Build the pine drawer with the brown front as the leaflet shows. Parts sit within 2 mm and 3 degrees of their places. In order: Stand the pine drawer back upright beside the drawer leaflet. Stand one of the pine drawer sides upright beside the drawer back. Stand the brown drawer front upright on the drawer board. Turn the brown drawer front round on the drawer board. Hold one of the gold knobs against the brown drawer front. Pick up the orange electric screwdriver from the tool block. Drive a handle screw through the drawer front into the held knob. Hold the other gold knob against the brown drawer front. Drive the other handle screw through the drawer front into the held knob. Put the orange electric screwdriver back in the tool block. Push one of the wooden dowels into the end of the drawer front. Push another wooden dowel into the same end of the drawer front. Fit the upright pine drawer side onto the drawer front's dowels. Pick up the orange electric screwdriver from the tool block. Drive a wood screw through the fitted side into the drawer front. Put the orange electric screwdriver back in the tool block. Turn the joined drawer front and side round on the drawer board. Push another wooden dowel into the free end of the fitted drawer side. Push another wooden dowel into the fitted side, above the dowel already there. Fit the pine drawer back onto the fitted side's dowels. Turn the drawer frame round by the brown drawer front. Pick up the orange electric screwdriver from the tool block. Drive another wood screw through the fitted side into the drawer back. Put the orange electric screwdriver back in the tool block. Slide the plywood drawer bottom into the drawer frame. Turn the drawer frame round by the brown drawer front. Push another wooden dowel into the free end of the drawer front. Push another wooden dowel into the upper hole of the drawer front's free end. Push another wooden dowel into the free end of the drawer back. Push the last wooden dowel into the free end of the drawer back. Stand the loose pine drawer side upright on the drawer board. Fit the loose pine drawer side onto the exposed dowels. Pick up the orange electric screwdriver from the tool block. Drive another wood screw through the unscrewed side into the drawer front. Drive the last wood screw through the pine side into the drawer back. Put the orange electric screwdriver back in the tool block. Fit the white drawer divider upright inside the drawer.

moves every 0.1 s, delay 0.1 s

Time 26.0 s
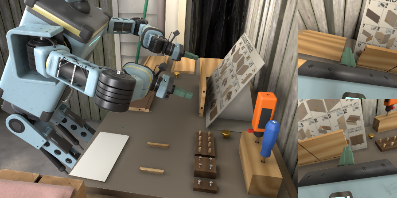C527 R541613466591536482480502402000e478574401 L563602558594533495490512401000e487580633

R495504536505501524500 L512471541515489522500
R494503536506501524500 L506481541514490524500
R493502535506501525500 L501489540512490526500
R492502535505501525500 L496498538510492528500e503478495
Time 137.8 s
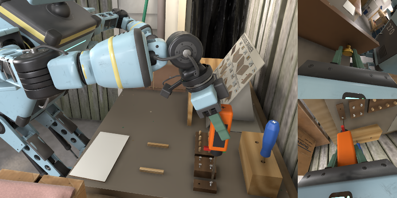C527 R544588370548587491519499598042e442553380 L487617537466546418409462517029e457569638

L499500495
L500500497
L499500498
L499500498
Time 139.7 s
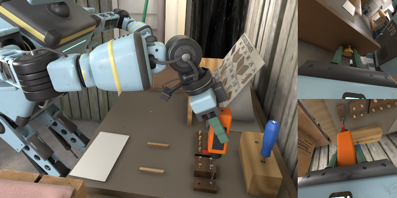C527 R544590370549587491519499598042e441554379 L486617535466546418409462517029e459569637

hold
R500504499500500500500
hold
hold
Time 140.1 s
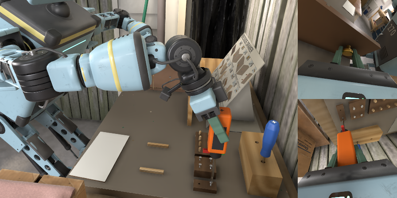C527 R544590370549587491519500598042e441554379 L486617535466546418409462517029e459569637

hold
hold
hold
hold
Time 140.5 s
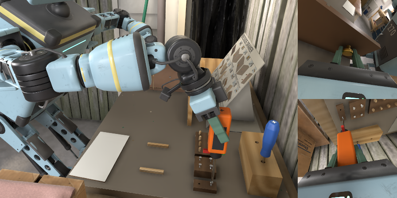C527 R544590370549587491519500598042e441554379 L486617535466546418409462517029e459569637

hold
hold
hold
hold
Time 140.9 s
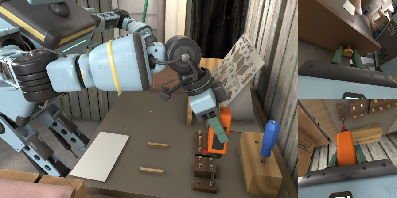C527 R544590370549587491519499598042e441554379 L486617535466546418409462517029e459569637

hold
hold
hold
hold
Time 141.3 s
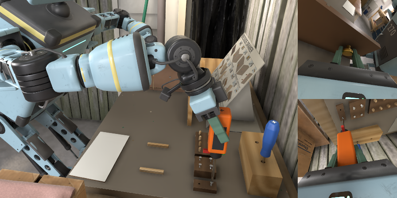C527 R544590370549587491519499598042e441554379 L486617535466546418409462517029e459569637

hold
hold
hold
hold
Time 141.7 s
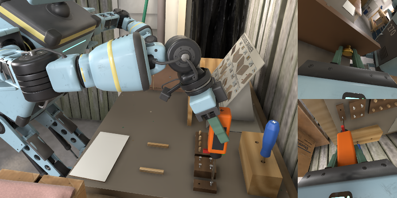C527 R544590370549587491519500598042e441554379 L486617535466546418409462517029e459569637

hold
hold
hold
hold
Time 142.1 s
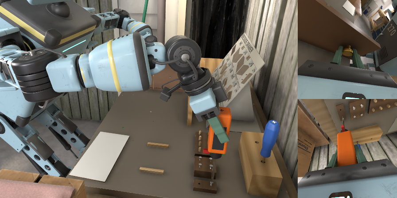C527 R544590370549587491519499598042e441554379 L486617535466546418409462517029e459569637

hold
hold
hold
hold
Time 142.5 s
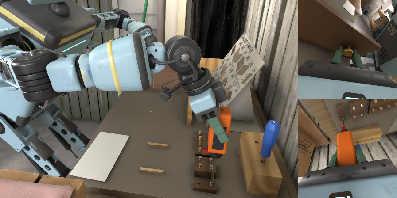C527 R544590370549587491519500598042e441554379 L486617535466546418409462517029e459569637

hold
hold
hold
hold
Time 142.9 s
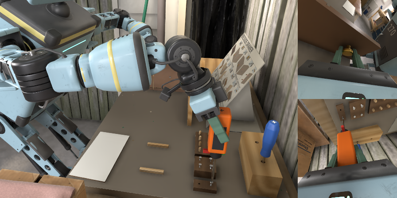C527 R544590370549587491519500598042e441554379 L486617535466546418409462517029e459569637

hold
hold
hold
hold
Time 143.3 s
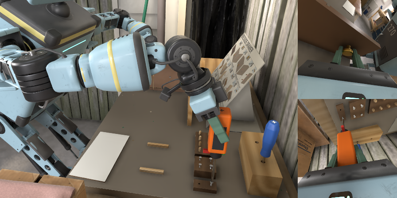C527 R544590370549587491519499598042e441554379 L486617535466546418409462517029e459569637

hold
hold
R500500500
R500497500
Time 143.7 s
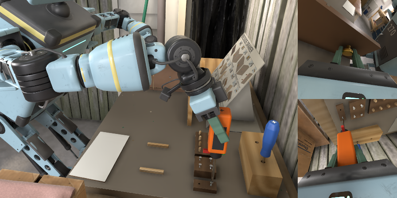C527 R544590370549587491519499598042e441554379 L486617535466546418409462517029e459569637

R501492500
R500488500
R499487500
R499488500
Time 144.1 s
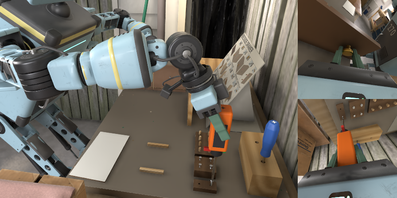C527 R544587370549587491519500598042e442553380 L486617535466546418409462517029e459569637

R500484500
R500481500
R500486501
hold
